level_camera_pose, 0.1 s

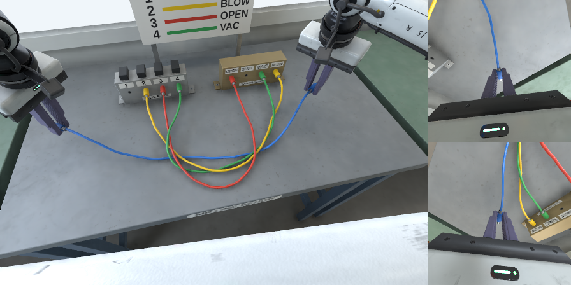R 272 399 437, 16 97 18, -75 0 66, 14. L -374 399 304, -24 97 8, -33 0 -94, 14. Base. Head -7 57. Camera 500, 0 84 54, 100 0 0
R568600359516597518425500566014 L406600326476597508467500406014 B500500500 E500500

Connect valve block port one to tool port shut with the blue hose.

R561598362513597521416500555000 L412598331478597512453500412000 E500499
